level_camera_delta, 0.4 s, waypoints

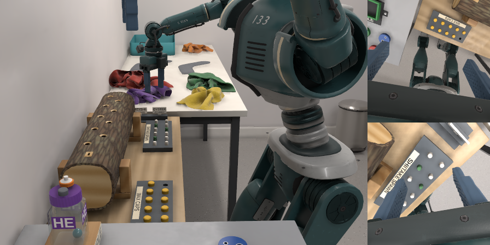R -111 410 1544, 0 100 0, 57 0 82, 68. L -102 87 818, 0 100 0, -18 0 98, 110. Base. Camera 571, 0 34 94, 100 0 0

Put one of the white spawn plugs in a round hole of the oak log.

R500591500500500500455 L500500500 B500500500
